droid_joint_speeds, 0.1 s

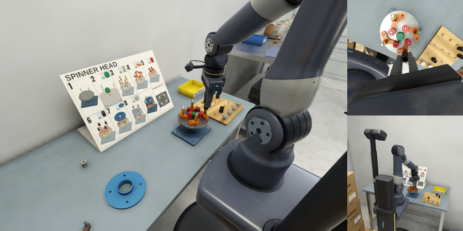R joints 23 8 122 -1 48 -68, 309 -108 952, 4 -3 -100, 72 -69 5, 18. Torso joints 492. Base. Camera 43 424 1314, 51 -62 -60, -76 -65 3

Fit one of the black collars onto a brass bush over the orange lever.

[0.00, 0.03, -0.02, 0.00, -0.02, 0.00, 1.00, 0.000, 0.000, 0.000, 0.00]
